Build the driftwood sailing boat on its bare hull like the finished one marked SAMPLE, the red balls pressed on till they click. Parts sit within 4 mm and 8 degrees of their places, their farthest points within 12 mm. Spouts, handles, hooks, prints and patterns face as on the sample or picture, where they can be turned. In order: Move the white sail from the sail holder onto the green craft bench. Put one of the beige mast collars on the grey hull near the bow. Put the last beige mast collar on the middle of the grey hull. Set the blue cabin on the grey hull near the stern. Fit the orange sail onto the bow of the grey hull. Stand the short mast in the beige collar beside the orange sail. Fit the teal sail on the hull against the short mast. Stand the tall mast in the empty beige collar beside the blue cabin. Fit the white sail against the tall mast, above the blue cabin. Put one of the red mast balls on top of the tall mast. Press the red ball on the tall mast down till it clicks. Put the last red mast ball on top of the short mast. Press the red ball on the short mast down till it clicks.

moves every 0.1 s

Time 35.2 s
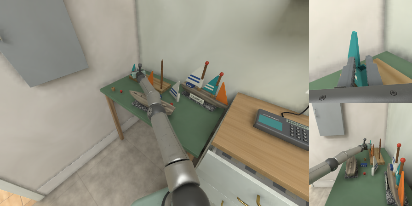C542 R462618498467509594595500533017e506613356 E481541

R502492500
R499496500500500500497
R500500500
R499501500500500500497
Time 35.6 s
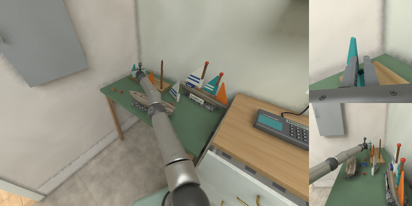C542 R462617498468509594595500533010e506612356 E481541

R500500500
R500500500500500500540
R498500499500500500540
R495502498500499500540
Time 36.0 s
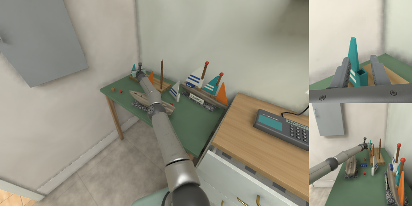C542 R462617498468509594595500533044e505612356 E481541

R491506496499497500540
R488509495498495500540
R488510494498494499526e501493500
R489511494498494499500e496499500
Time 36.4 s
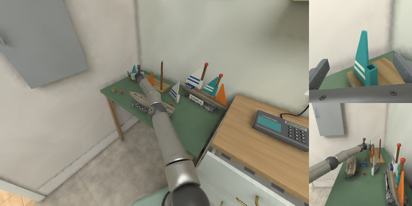C541 R457621496462510592592500538110e506612356 E481541

R489512494497493499500e497500500
R492506494497493500500e499501499
R494512495497493499500e501503499
R496509496498495499500
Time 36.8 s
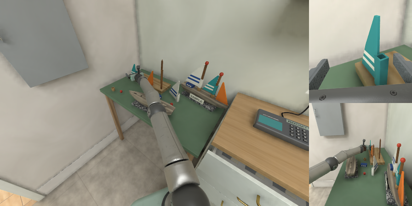C542 R453625494453515587588500548110e506612356 E481541

R498505498499497500500
R499503499
hold
hold
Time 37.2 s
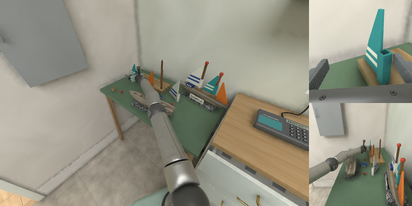C542 R453626493450516585586500550110e506612356 E481541

hold
R499500500
R498500499
R498500498
